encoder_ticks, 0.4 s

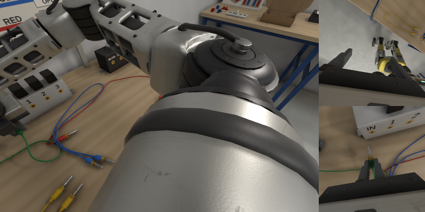R joints 96 27 -109 89 73 -70 85, 550 -135 65, 35 -11 -93, -30 -95 0, 14. L joints 25 123 23 129 -33 102 -135, 199 278 351, 0 0 -100, 0 -100 0, 110. Torso joints 416. Base. Head -69 49. Camera 69 -73 436, 24 -62 -75, -93 -36 0
3135,2360,806,3063,2877,1250,3016,14,2332,3451,2307,3517,1670,3213,514,110,416,0,0,2048,1265,2601

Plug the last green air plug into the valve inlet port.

3130,2358,807,3049,2874,1257,3003,0,2332,3451,2307,3517,1670,3213,514,110,416,0,0,2048,1266,2601
